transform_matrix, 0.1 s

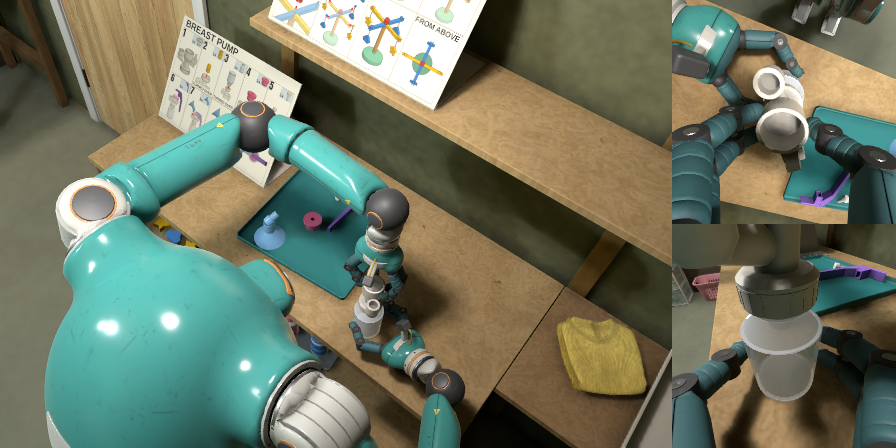R 362 -108 44, 28 91 -31, 96 -29 0, 59, tips 0 -40 145, 12 37 147, -12 37 146. L 363 -100 165, -1 -1 -100, -28 96 -1, 35, tips 0 26 145, 12 -26 146, -12 -26 146. Base. Camera -212 -392 1176, 51 35 -79, 62 -78 6
right matrix: 0.088 0.957 0.276 0.362 0.301 -0.290 0.909 -0.108 0.950 0.003 -0.314 0.044; gripper: 0.059; thumb: 0.000 -0.040 0.145; index: 0.012 0.037 0.147; middle: -0.012 0.037 0.146
left matrix: -0.960 -0.281 -0.009 0.363 -0.281 0.960 -0.011 -0.100 0.012 -0.008 -1.000 0.165; gripper: 0.035; thumb: 0.000 0.026 0.145; index: 0.012 -0.026 0.146; middle: -0.012 -0.026 0.146
base: 0.000 0.000 0.000

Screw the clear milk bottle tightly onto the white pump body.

right matrix: 0.087 0.958 0.275 0.362 0.301 -0.288 0.909 -0.108 0.949 0.003 -0.314 0.044; gripper: 0.065; thumb: 0.000 -0.043 0.145; index: 0.012 0.041 0.147; middle: -0.012 0.041 0.146
left matrix: -0.973 -0.230 -0.010 0.362 -0.230 0.973 -0.010 -0.100 0.012 -0.008 -1.000 0.166; gripper: 0.020; thumb: 0.000 0.004 0.136; index: 0.012 -0.007 0.140; middle: -0.012 -0.007 0.140
